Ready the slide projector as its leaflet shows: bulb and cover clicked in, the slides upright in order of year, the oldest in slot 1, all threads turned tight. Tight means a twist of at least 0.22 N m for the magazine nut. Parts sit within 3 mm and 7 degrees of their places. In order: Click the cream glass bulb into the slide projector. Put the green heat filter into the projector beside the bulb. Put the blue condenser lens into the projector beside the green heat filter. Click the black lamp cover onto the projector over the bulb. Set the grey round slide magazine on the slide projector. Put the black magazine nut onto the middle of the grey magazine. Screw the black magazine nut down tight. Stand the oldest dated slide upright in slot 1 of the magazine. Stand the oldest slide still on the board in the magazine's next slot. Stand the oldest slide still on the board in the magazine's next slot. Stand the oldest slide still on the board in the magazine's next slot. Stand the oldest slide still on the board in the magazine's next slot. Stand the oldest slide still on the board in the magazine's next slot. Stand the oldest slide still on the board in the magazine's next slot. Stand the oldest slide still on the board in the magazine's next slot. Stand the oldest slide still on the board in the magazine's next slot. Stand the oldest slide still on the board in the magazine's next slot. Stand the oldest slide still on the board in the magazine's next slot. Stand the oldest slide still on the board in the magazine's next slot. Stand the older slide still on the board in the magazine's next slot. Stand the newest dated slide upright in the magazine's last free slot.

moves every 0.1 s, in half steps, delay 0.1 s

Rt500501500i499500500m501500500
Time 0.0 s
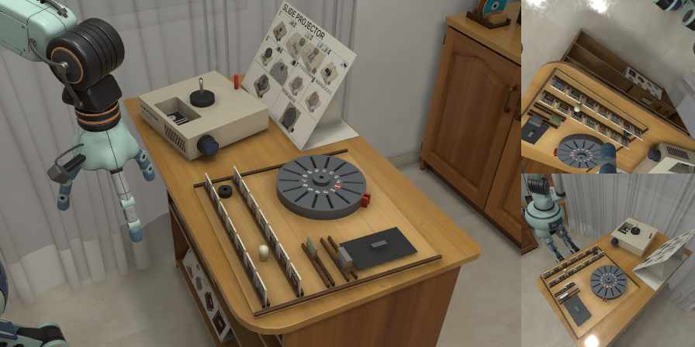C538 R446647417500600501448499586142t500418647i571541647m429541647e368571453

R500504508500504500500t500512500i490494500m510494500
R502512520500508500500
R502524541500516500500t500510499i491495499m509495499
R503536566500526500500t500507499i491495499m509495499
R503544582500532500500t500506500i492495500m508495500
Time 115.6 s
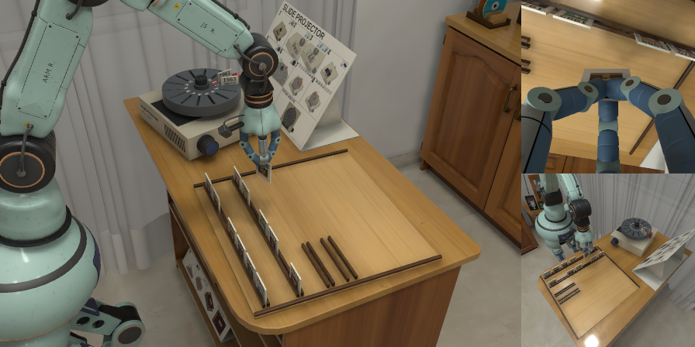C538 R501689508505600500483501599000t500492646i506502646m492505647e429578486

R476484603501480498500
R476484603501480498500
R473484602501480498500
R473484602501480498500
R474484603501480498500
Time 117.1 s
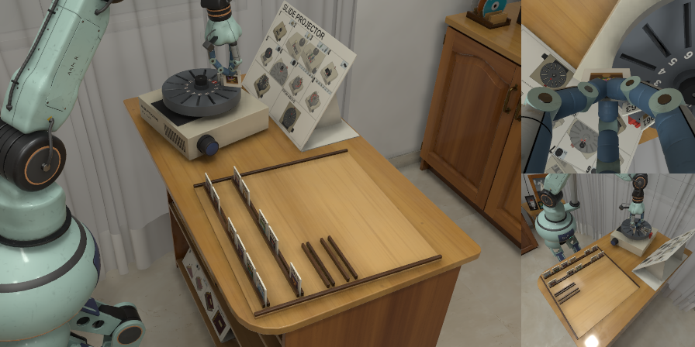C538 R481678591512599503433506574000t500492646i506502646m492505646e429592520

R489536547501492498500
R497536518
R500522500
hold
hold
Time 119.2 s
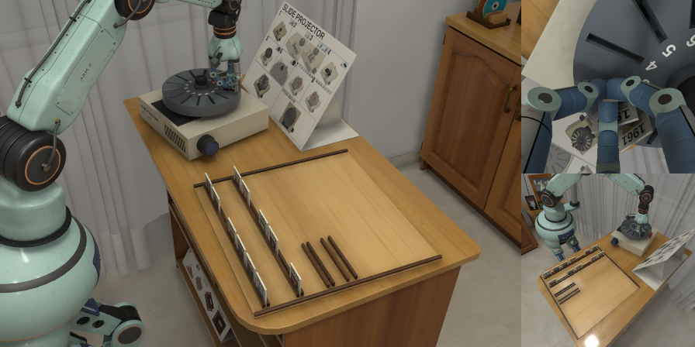C538 R479695599500600505429497570001t500492645i506502645m491505646e435602527

Rt500497500i503502500m497501500
Rt500496500i504502500m497502500
R500498500
R500492500t500498500m499501500
R500478500t500498501i503502501m499500500
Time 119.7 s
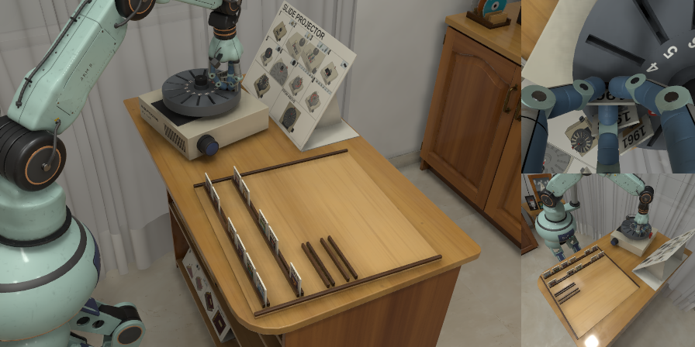C538 R479695599500600505429497570009t500488646i510504645m488507647e435602527

R501466496500502500500i502503501
R502454470500506500500t500498501m499500500
R506452442498510501500t500498500i502502500m499501500
R509468416498516501500t500498500i502501500m499501500
R511492403499518502500
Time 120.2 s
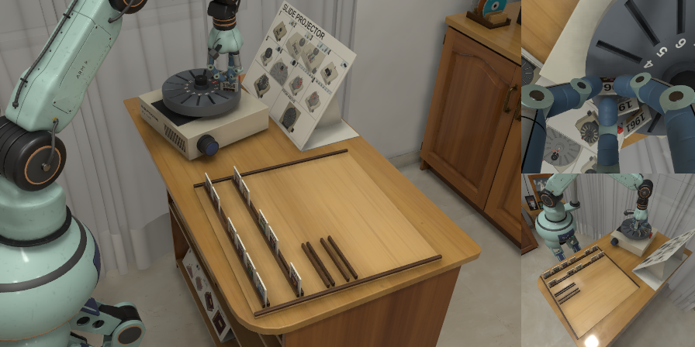C538 R480685591501600505433497574014t500485646i513507646m487508647e432593518

R513508396499520502500
R513514394498520501500
R511516395498520501500
R511516395498520501500
R513516396498520501500
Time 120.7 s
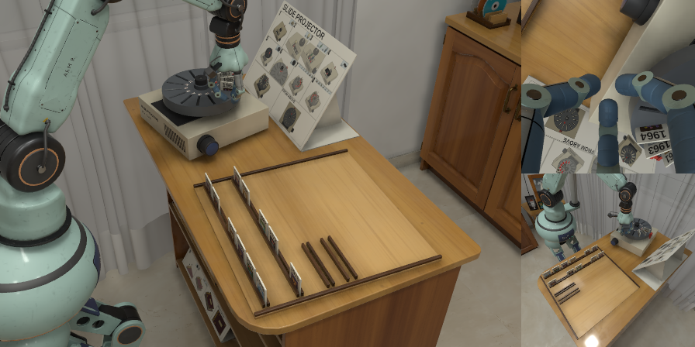C538 R484688563501600504448497585016t500484646i514508646m486508647e430583503

R513516396498520501500
R511516395496520501500
R511516395496518501500
R511518395498518501500
R513518394498520501500
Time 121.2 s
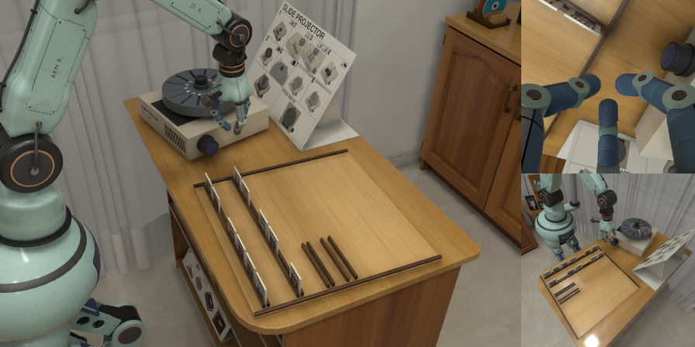C538 R487692534500600503464497593016t500484646i514508646m486508647e427578492

R513516394496520501500
R512516397496520501500
R512516397498520501500
R513516396498520501500
R512516397496520501500
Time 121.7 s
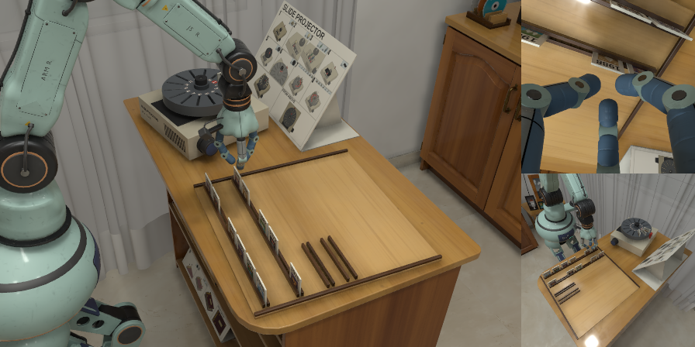C538 R490697505500600503483497598016t500484646i514508646m486508647e428577484

R512516399496520499500
R511518395498518499500
R513518394498518501500
R513518396496520501500
R512520397496520499500
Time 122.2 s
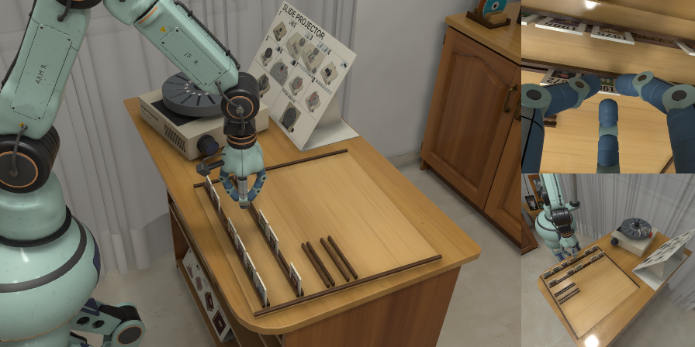C538 R494701477500600502501498600016t500484646i514508646m486508647e432578477

R511526401498518499500
R511532409498518501500
R510532435498512501500
R506528463498506499500
R500518487
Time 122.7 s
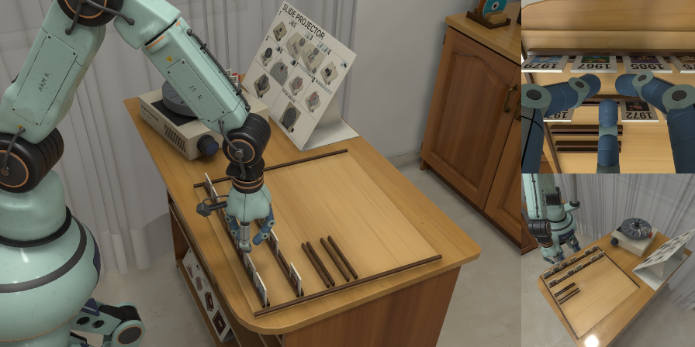C538 R497709455500600501515499599016t500484646i514508646m486508647e440582469

R499506498
hold
hold
R499516498
R499530496499502502500t500505500i496498500m504497500
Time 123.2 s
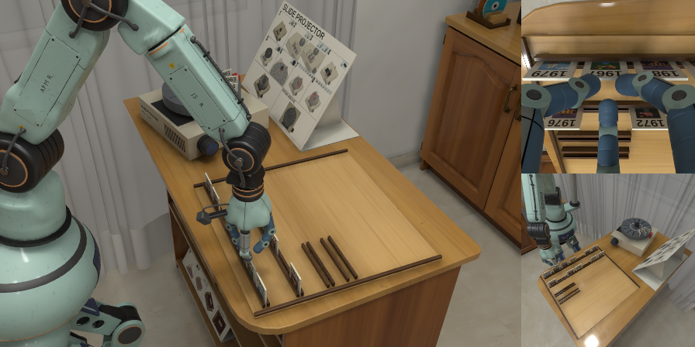C538 R497710454501600500516500599016t500484646i514508646m486508647e441583469

R501534496
R501530498500500500500t500505500i496498500m504497500
R500518500t500505500i496498500m505497500
R498508501t500505500i496498500m501500500
Rt500499500i496498500
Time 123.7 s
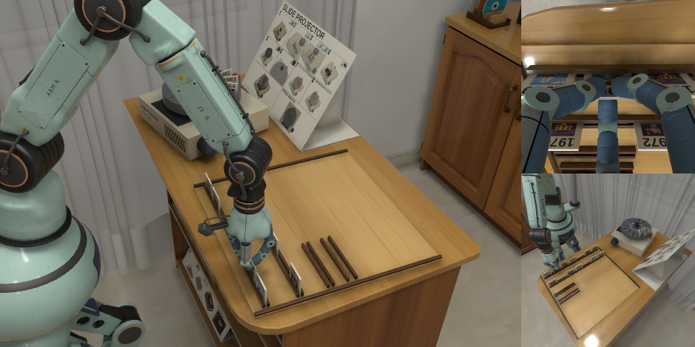C538 R497718453500600500516501599005t500490647i509505647m490505648e445586468

R500498500i495497500
R500484500t500502499i499499499m504498498
R500464500t500507498i494497496m509495496
R500436500t500511495i489495492m514492492
R500412508t500512494i486493491m516491491
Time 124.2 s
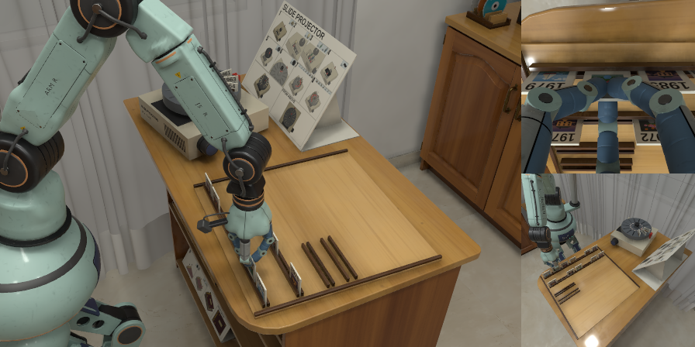C538 R496712453500600500516500599002t500492647i507503646m490506647e440583469

R493418540500496500500
R488438572502492501500
R487460591503490503500m514491491
R485474600502490501500
R483482607504488501500
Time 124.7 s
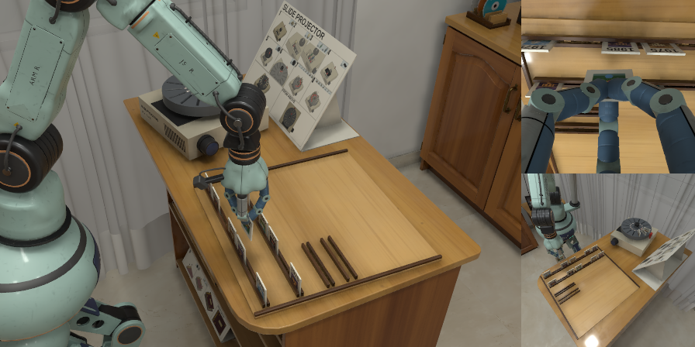C538 R494695469499600500511500599000t500493646i506503646m491506647e427576476

R483486607504488501500
R485488606505490503500
R485488606505490503500
R486488608506488500500
R483488607506488500500
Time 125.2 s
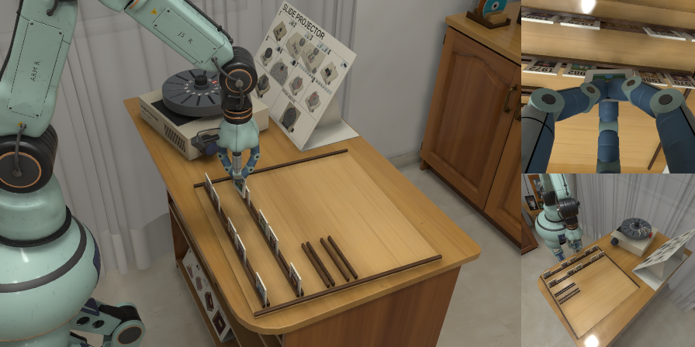C538 R489691498498600503500497600000t500493646i506503646m491506647e423575482

R483488605504490501500
R485488606504490501500
R485490606506488500500i488494492
R484490609507488502500
R484488609507490502500
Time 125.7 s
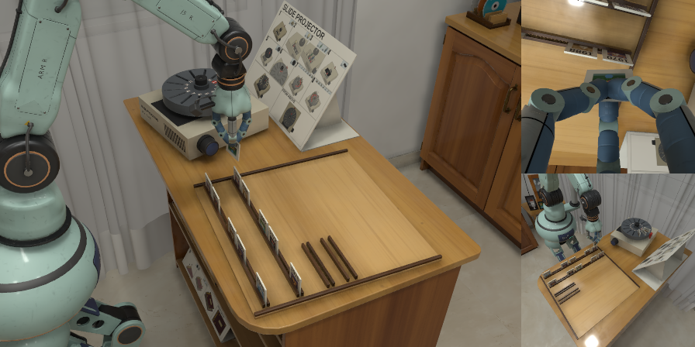C538 R485688526498600506490494599000t500493646i506503646m491506647e424576489

R485488606504490501500
R485488606504488501500
R485488606506488500500
R483488607506490500500
R485490604506490500500
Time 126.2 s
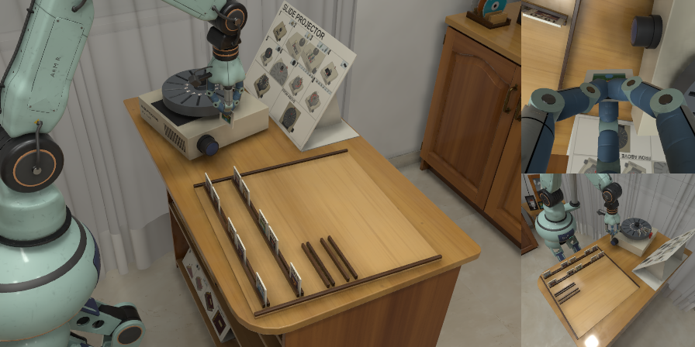C538 R480684555496600509480491598000t500493646i506503646m491506647e427580499

R485490606504490501500
R483490607504490499500i488495493m515490490
R484498603506490498500
R484504596506490500500
R489514570504492501500
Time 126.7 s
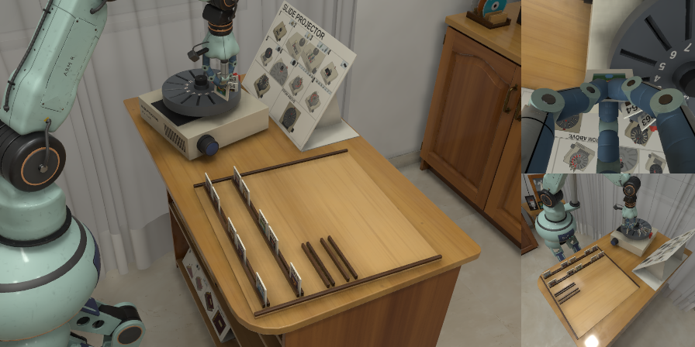C538 R476682584496599511471488595000t500493646i506503646m491506647e430589513

R493520542
R498514515502498499500
hold
hold
R500500500
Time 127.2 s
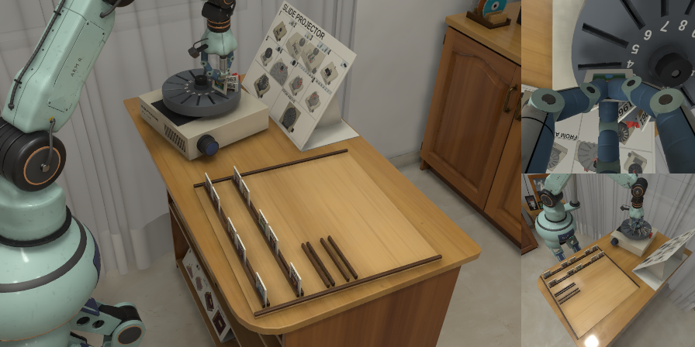C538 R474685591495599512468487594000t500493646i506503646m491506647e431591517

R502502499
R506510498498502501500
R511516495498504501500
R513516494
R508514493498502499500
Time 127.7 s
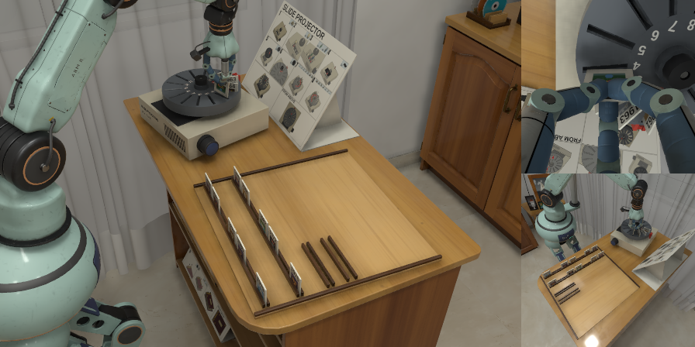C538 R476688591495599512469487594000t500493646i506503646m491506647e432593518

R501518498494500493500
R495524504490500488500
R492528509488500489500i489496494
R492530509491500490500
R495520504496500493500
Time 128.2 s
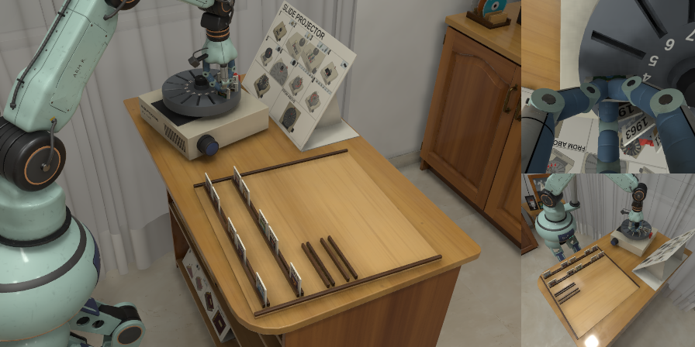C538 R476694591503600504469497595000t500493646i506503646m491506647e431595522

R498506501
hold
hold
R500504500t500505497i494498497m508495495
R500506500t500499500i499500500m501500500
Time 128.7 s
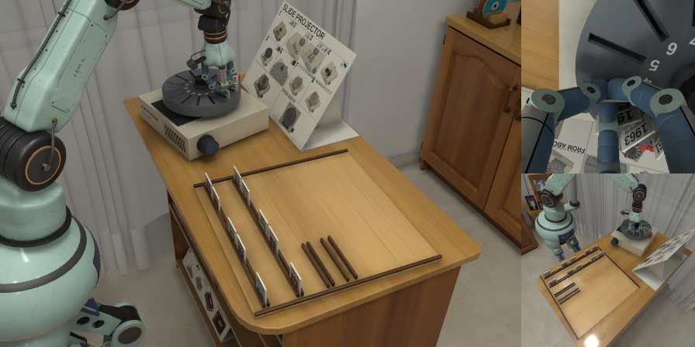C538 R475695591505600504469498595000t500493646i506503646m491505647e431595522

Rt500498500i502501500m498501500
Rt500496500i504502500m497502500
R500500500t500494500i506504500m496502499
R500492500t500493500i506504500m496502499
R500480500t500496501i503503501m498501500
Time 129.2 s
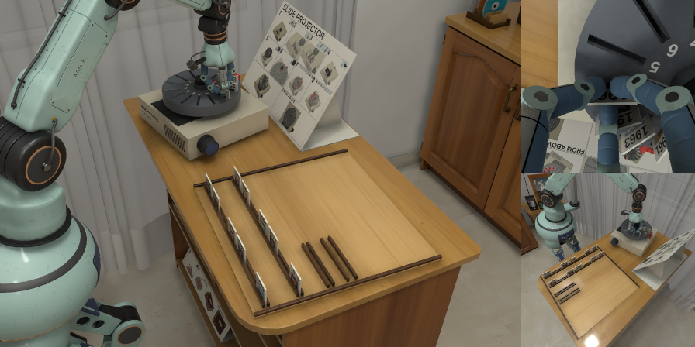C538 R475695591505600504469498595013t500486646i512506646m487508646e431595522

R501468496t500499500
R499460475498504501500m501499500
R496458449499510502500t500499500i501500500m500499500
R492478423499516502500
R492506409499518502500
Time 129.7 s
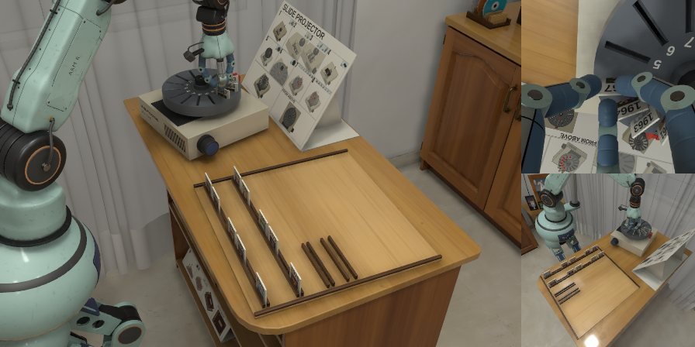C538 R474686581504600503476498597016t500484647i514508647m486508647e428588514

R493522404499518502500m500501500
R493528406499518502500
R493532404499520502500
R491532405497520503500
R491532405497520503500
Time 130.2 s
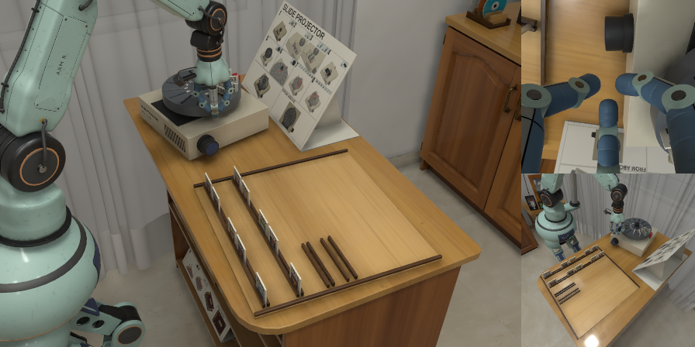C538 R472694555502600502493498600016t500484647i514508647m486508647e425580501

R493532406499518502500
R493534404499518502500
R492536407497518503500
R492540415496518501500
R494544423496516501500
